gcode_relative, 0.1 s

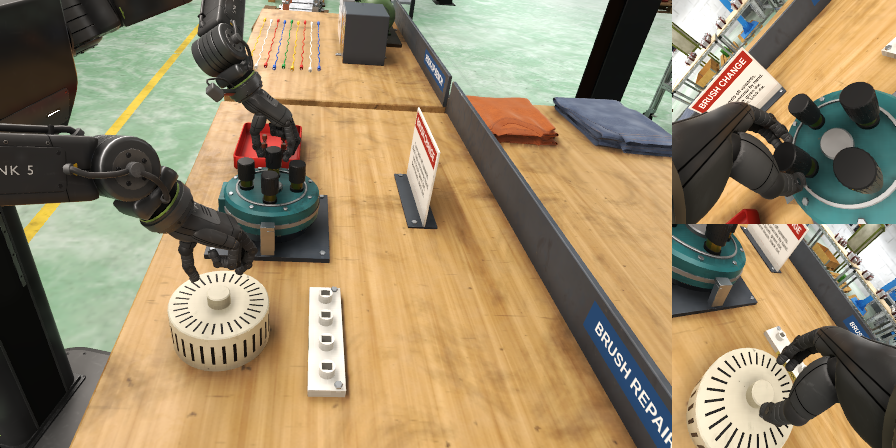R 506 -172 999, 0 0 -100, 82 58 0, 46, tips 12 10 104, 20 68 105, 6 69 105, -9 33 56, -18 32 50. L 486 157 1014, -2 -1 -100, -99 -17 2, 34, tips 13 -16 104, 20 -64 106, 5 -63 105, -8 -34 53, -18 -33 46. Base. Camera 731 -655 1435, -12 82 -56, 98 19 7

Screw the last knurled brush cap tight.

T1 G91 G1 X0.3 Y-0.3 Z-0.2
T2 G91 G1 X0.2 Y0.9 Z0.0 A0.2 B-0.1 C11.9 S34.4
